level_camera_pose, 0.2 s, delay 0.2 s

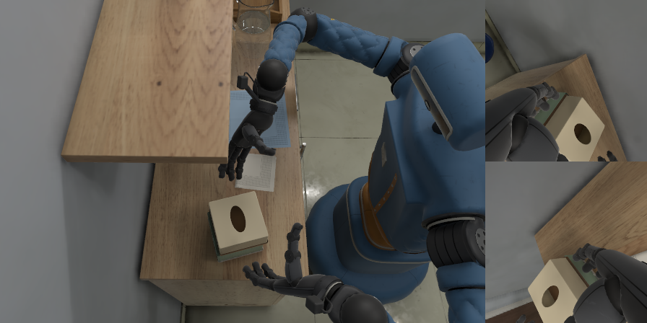R 16 716 345, 10 12 -99, -59 81 4, 96, tips 17 -37 106, 32 130 106, 6 127 110, -20 130 104. L 61 716 176, -38 11 92, 50 -81 30, 96, tips 17 36 107, 32 -130 106, 6 -127 110, -21 -131 104. Camera 904, 0 89 45, 100 -1 0
R504679336510512401441581504096t500500500i500500500m500500500r500500500 L515679294462511592550419530096t500500500i500500500m500500500r500500500

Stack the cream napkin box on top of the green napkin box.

R507673344511512401441581503096m500505497 L522673289463511592550419530096t500501499m500496498
